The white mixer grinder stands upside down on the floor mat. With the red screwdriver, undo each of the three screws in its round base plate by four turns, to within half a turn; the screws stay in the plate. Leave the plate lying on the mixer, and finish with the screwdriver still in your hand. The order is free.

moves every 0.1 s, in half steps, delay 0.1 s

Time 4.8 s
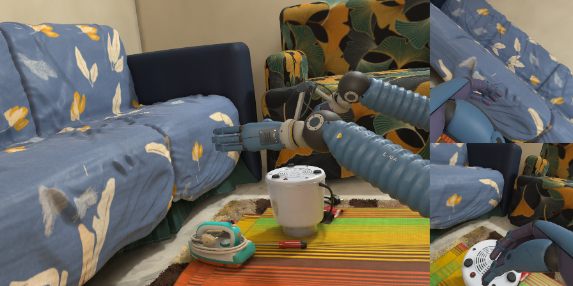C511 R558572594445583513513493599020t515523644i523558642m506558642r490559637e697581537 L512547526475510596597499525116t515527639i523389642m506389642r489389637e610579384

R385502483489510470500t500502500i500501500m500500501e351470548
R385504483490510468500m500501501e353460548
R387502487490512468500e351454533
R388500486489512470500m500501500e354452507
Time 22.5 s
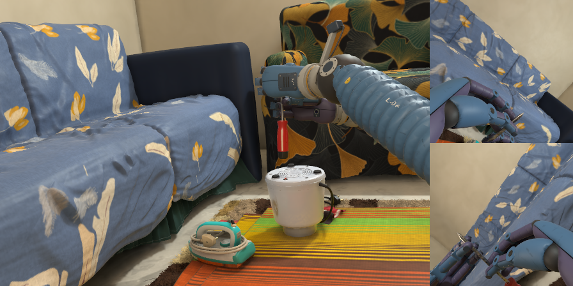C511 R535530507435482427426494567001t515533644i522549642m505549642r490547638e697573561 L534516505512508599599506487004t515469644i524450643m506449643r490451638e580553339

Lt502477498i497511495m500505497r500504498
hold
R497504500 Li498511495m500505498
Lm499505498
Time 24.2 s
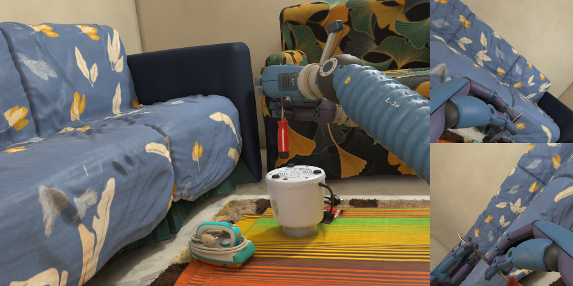C511 R535530507435482427426494567008t515529644i522553642m505552642r490550638e697573561 L534516505512508599599506487001t515466644i523451642m506450642r489452638e580553339

Rt500494500i501505500r500508500
Rt500498500
hold
R507506511t500496500i500504500m500504500r500504500
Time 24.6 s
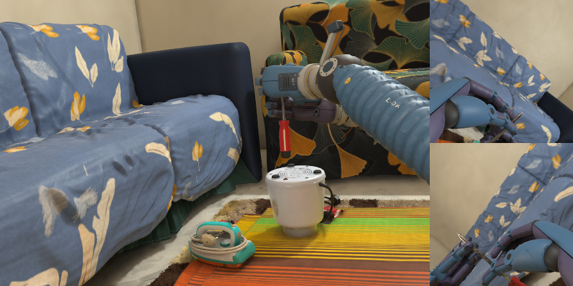C511 R535530507435482427426494567025t515522644i523561642m506561642r490562638e697573561 L535516505512508599599506487001t515467644i523451642m506450642r489453638e580553339

R523510528t500493500i500507500m500507500r500507500
R539520547499500502500t500497500i500503500m500503500r500503500
R553534558496500505500t500496500i500503500m500503500r500504500
R542550546488500508500i500502500m500502500
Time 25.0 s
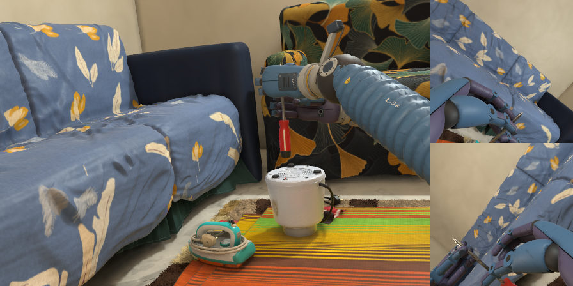C511 R539532512435481427426494567035t515516644i523567642m506567642r490567638e704572563 L535516505512508599599506487001t515467644i523451642m506450642r489453638e580553339

R517566514478498513500t500494499i500506500m500506500r500506500
R496578489473498519500t500492499i500508500m500508500r500508500
R490580481473500519500t500489499i500510500m500510500r500510500e510538350
R489572482476500516500t500488498i500511500m500510500r500510500 L497502503
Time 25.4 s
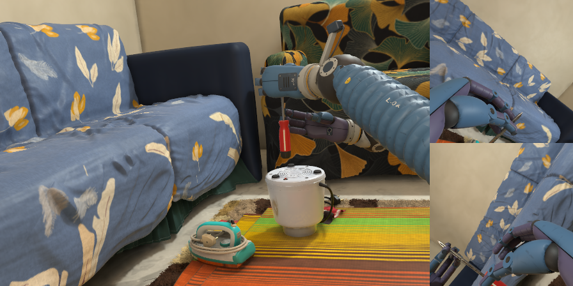C511 R545543517438466429426495567046t515512644i523572642m506573642r490573638e712579541 L534516505512508599599506487001t515467644i523451642m506450642r489453638e580553339

R492552488482500511500t500489498i500510500m500510500r500510500
R497528492490500505500
Lt501480497
R499504502 L500504503
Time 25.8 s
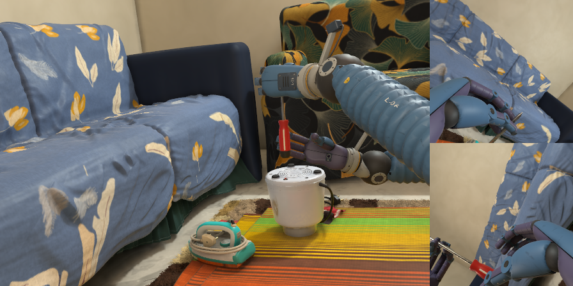C511 R544553514442452434426497568071t515499642i523585642m506585642r490586638e709583524 L534516505512508599599506487001t515467644i523451642m506450642r489453638e580553339

hold
Rt506502501i500505500m500501500
Rt538521500i500515500m500511502r500505501
Rt563556485i502543492m500538504r498521501
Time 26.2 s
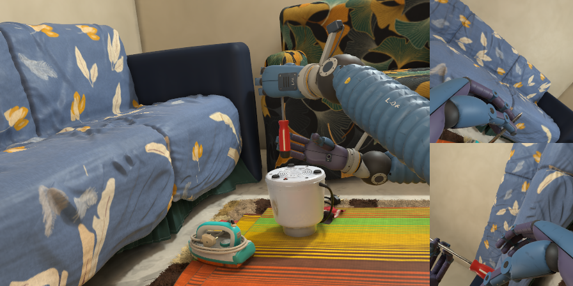C511 R544553515442452435426497568074t517498642i523587642m506586642r490587638e709582524 L534516505512508599599506487001t514467644i523451642m506450642r489453638e580553339

Rt557584462i503557479m499566489r495553491
Rt514591447i502546477m499562478r494561480
Rt489562458m499541475r495546475
Rt476533479i501512489r497517487 L499504502
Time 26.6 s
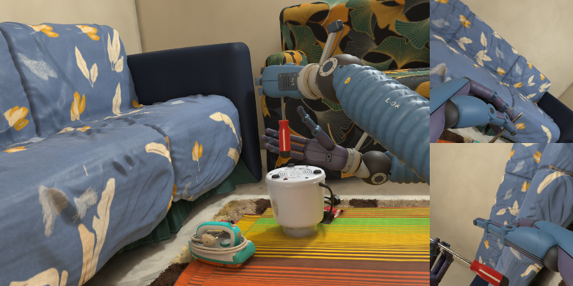C511 R544553515442452435426498568048t588587605i526647624m505653633r485641630e709582524 L534516505512508599599506487001t514467644i523451642m506450642r489453638e580553339

Rt488510495i501503497
Ri499481510m500488509r500494505 Li498510496
Rt502497503i497448516m500457520r502473515
Rt505495504i496438504m500433512r504444514
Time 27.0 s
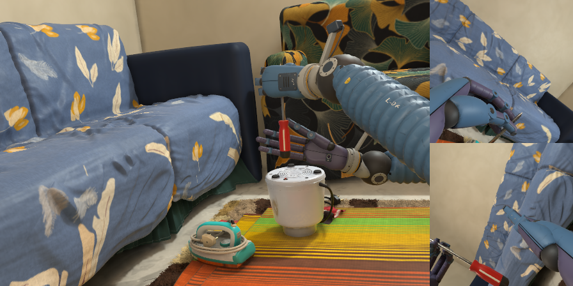C511 R544553515442452435426498568025t566618585i526650620m505667623r482657618e709582524 L534516505512508599599506487001t514467644i523451643m506450642r489453638e580553339

Rt502496503i498452492m500437499r504434500
Rt501497503r503452489
Rt503496502i500491496m500487496
Rm500494496
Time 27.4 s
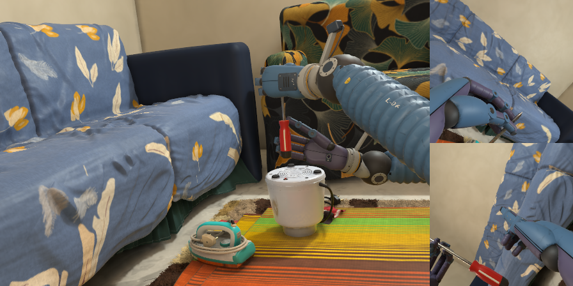C511 R544553515442452435426498568000t569613589i523583622m505590633r487583625e709582524 L534516505512508599599506487001t514466644i523450643m506450642r489453637e580553339

hold
R495500496501500498500
R489490488507500495500m500499499
R480480480509500492500
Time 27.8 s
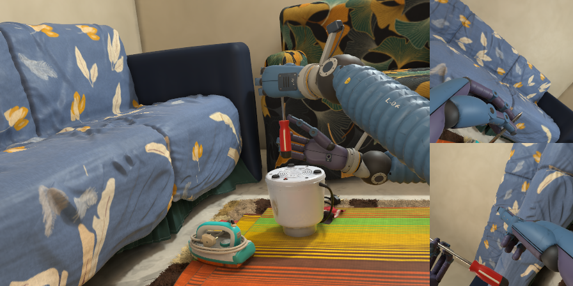C511 R543552514441453434426498568000t572610590i523580621m505584629r488577622e709582524 L534516505512508599599506487001t514466644i523450643m506450642r489453637e580553339

R472474471509500492500
R467474461505500494500
R464476459503500497500
R464480459
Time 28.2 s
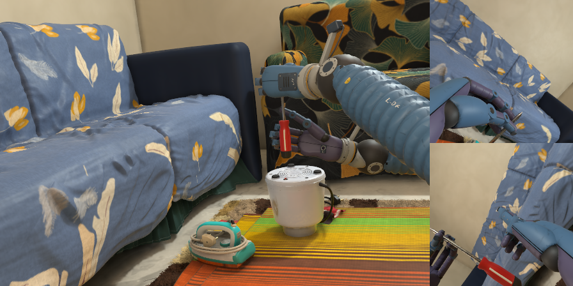C511 R538547508439459432426497567000t573610590i523580621m505584628r488577622e705582529 L534516505512508599599506487001t514466644i523450643m506450642r489453637e580553339

R463480458
R471482457
R482484456
R493490462
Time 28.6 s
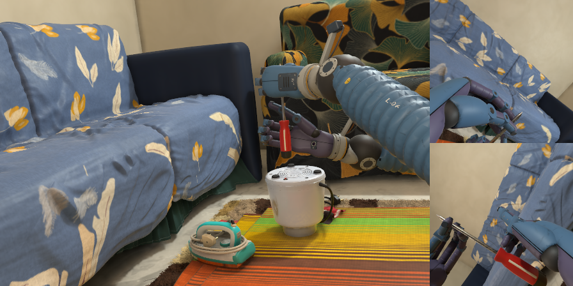C511 R531542499439460432426497567000t573610590i523580621m505584628r488577622e697583525 L534516505512508599599506487001t514466644i523450643m506450642r489453637e580553339

R498496475
R500502487
hold
hold
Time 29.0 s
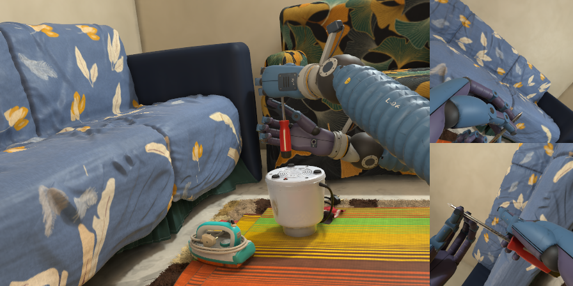C511 R530540493439460432426497568000t573610590i523580621m505584628r488577622e696584521 L534516505512508599599506487001t514466644i523450643m506450642r489453637e580553339

R500502500i499494497m500493497r500493497
Ri499484490m500482490r501483490
Ri499485490m500483489r501484489
Ri500486489m500485488r501486488
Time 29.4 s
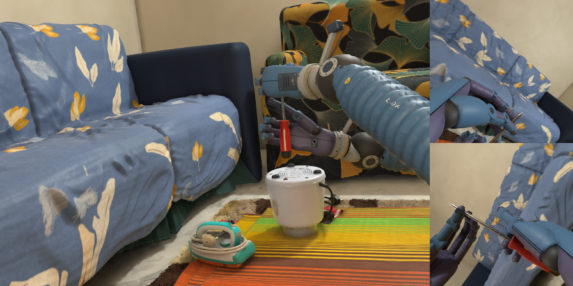C511 R530540493439460432426497567000t573610590i522572616m505574624r488568617e696584521 L534516505512508599599506487001t514466644i523450643m506450642r489453637e580553339

Ri500488488m500487487r500488487
Ri500490487m500488486r500489486 Lt503480498i498511495
Ri500492487m500491486r500492486
Ri500493487m500492485r500493486
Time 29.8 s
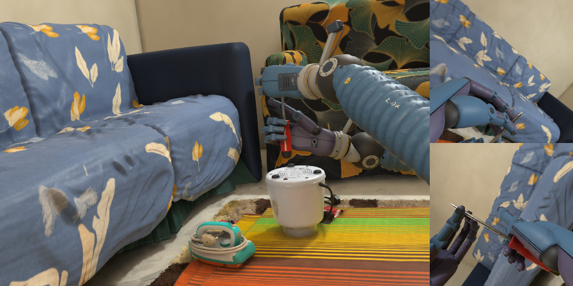C511 R530540493439460432426497567000t573610590i522554599m505555605r489550599e696584521 L534516505512508599599506487001t514466644i523450643m506450642r489453637e580553339

Ri500500501m500492485r500493485
Rm500492485r500501502
Ri500504506m500494484
Ri500499499m500501500r500500499
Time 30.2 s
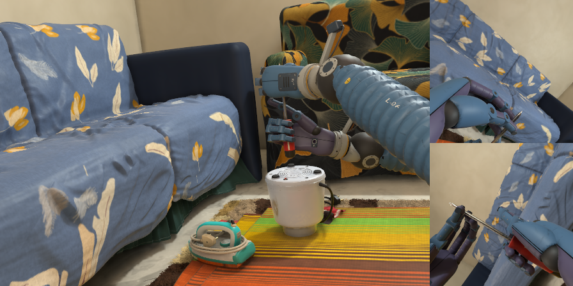C511 R530540493439460432426497567000t573610590i521550595m505544585r489542584e696584521 L534516505512508599599506487001t515466644i523450643m506451642r489454637e580553339

Rt498501499i500499498m501500500r500499499
Rt496502499i500498497m500500499r500499498
Rt494503499i500498496m500500498r500499497
Rt494503499i500498495m500500497r500499496
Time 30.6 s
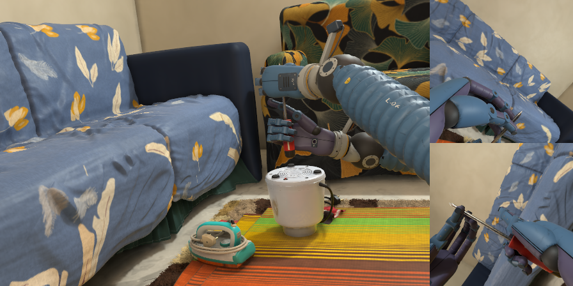C511 R530540493439460432426497567000t570611590i521550594m505542580r489544587e696584521 L534516505512508599599506487001t515466644i523450643m506451642r489454637e580553339

Rt494503499i500498495m500500497r500499497
Rt495502499i500498496m500500496r500499496
Ri500498496m500500496 Lt501480498m500503499r500501500
Rt497501499i500498496m500500496r500499497
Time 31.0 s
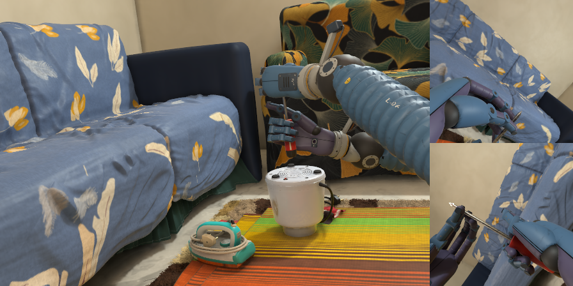C511 R530540493439460432426497567000t563615588i521547588m505542576r489542582e696584521 L534516505512508599599505487001t515466644i523450643m506451642r490455637e580553339

Ri500499496m500500496r500499497
Ri500499496m500500496r500499497
Ri500499496m500500496r500500497
R497506500i500499496m500501496r500500497
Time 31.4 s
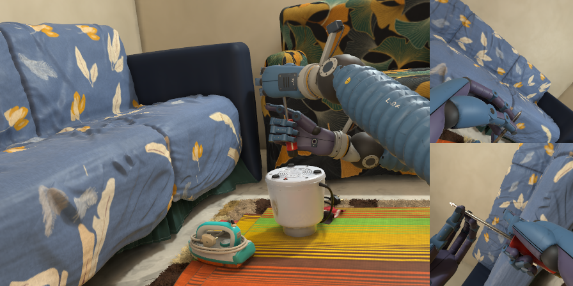C511 R530540493439460432426497567000t560616587i521545583m505542572r489541578e696584521 L534516505512508599599505487000t515466644i523450643m506451642r490456637e580553339

Ri500499496r500500497
R494504500i500499496m500501497r500500497
R494502500i500499496m500501497r500500497
R493502499i500500496m500501497r500500497
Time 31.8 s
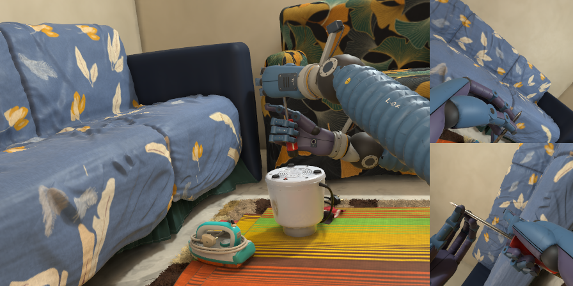C511 R530540493439460432426497567000t560616587i521543578m505541569r489541574e696584521 L534516505512508599599505487000t515466644i523450643m506451642r490456637e580553339

R493504499i500500496m500501497r500500497 Lt500481497i498512495r500501500
R494504500i501500496m500501497r500500497
R494502500i501500496m500501497r500500497
R494502500i500500496m500501497r500500497
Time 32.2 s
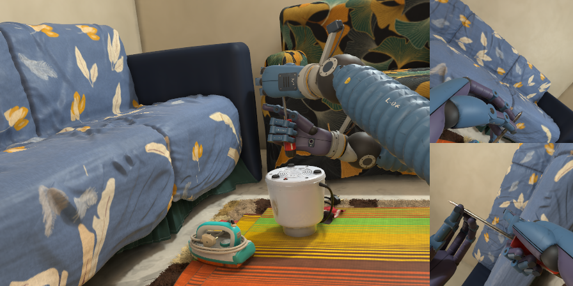C511 R529539493439460432426497567000t560616587i522542574m505541566r489540570e694584521 L534516505512508599599505487000t514465644i523450643m506451642r490457637e580553339

R493502499i500500496m500501497r500500497
R493502499m500501497r500500497
R493502502i500500497r500500497
R493502502i500500497m499501497
